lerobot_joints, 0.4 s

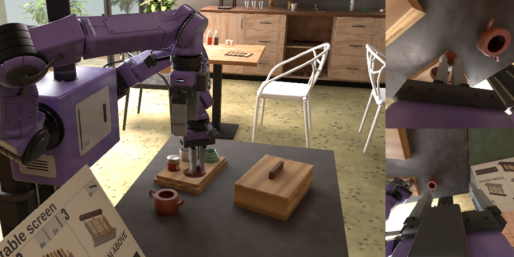R joints 155 33 51 98 -4 -111 82, 440 -160 327, 0 0 -100, 0 -100 0, 94. L joints 123 34 62 119 86 84 -7, 405 89 99, 0 1 -100, -84 -54 -1, 15. Torso joints 667. Base. Camera 679 -1035 657, -23 91 -36, 97 25 1
{"right_j1.pos": 155.3, "right_j2.pos": 33.2, "right_j3.pos": 50.8, "right_j4.pos": 97.7, "right_j5.pos": -3.6, "right_j6.pos": -111.1, "right_j7.pos": 81.9, "right_grip.pos": 100, "left_j1.pos": 122.6, "left_j2.pos": 34.2, "left_j3.pos": 61.8, "left_j4.pos": 118.7, "left_j5.pos": 85.6, "left_j6.pos": 84.4, "left_j7.pos": -7.2, "left_grip.pos": 16, "t1.pos": 667.3, "forward.pos": 0.0, "left.pos": 0.0, "turn_left.pos": 0.0}

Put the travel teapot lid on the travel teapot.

{"right_j1.pos": 155.3, "right_j2.pos": 33.2, "right_j3.pos": 50.8, "right_j4.pos": 97.7, "right_j5.pos": -3.6, "right_j6.pos": -111.1, "right_j7.pos": 81.9, "right_grip.pos": 100, "left_j1.pos": 119.4, "left_j2.pos": 18.9, "left_j3.pos": 70.1, "left_j4.pos": 117.0, "left_j5.pos": 87.8, "left_j6.pos": 83.1, "left_j7.pos": 8.1, "left_grip.pos": 0, "t1.pos": 667.3, "forward.pos": 0.2, "left.pos": 0.0, "turn_left.pos": 0.0}
